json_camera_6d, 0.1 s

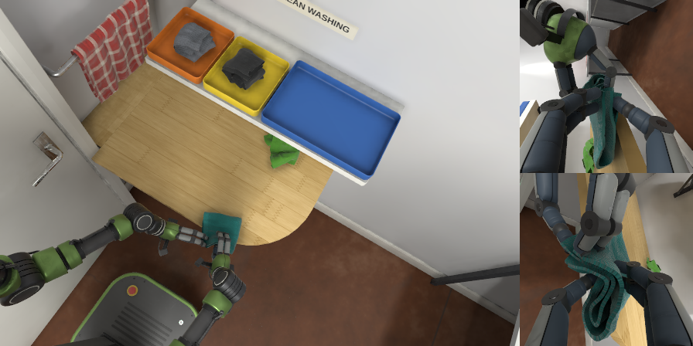R -139 225 1258, -10 -67 73, 41 -70 -59, 15, tips 0 -15 145, 12 17 146, -12 16 146. L -196 233 1249, 91 34 24, -34 28 90, 16, tips 0 16 144, 12 -16 145, -12 -17 145. Base. Camera 1284, 11 -36 -93
{"right": {"position": [-0.139, 0.225, 1.258], "rotation": [-0.905, -0.244, -0.348, 0.413, -0.697, -0.586], "gripper": 0.015, "thumb": [0.000, -0.015, 0.145], "index": [0.012, 0.017, 0.146], "middle": [-0.012, 0.016, 0.146]}, "left": {"position": [-0.196, 0.233, 1.249], "rotation": [-0.237, 0.896, -0.375, -0.342, 0.284, 0.896], "gripper": 0.016, "thumb": [0.000, 0.016, 0.144], "index": [0.012, -0.016, 0.145], "middle": [-0.012, -0.017, 0.145]}, "base": [0.000, 0.000, 0.000]}

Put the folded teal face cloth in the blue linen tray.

{"right": {"position": [-0.139, 0.225, 1.258], "rotation": [-0.905, -0.244, -0.348, 0.413, -0.697, -0.586], "gripper": 0.014, "thumb": [0.000, -0.014, 0.145], "index": [0.012, 0.017, 0.146], "middle": [-0.012, 0.015, 0.146]}, "left": {"position": [-0.197, 0.234, 1.252], "rotation": [-0.237, 0.896, -0.375, -0.342, 0.284, 0.896], "gripper": 0.011, "thumb": [0.000, 0.015, 0.144], "index": [0.012, -0.014, 0.145], "middle": [-0.012, -0.014, 0.145]}, "base": [0.000, 0.000, 0.000]}
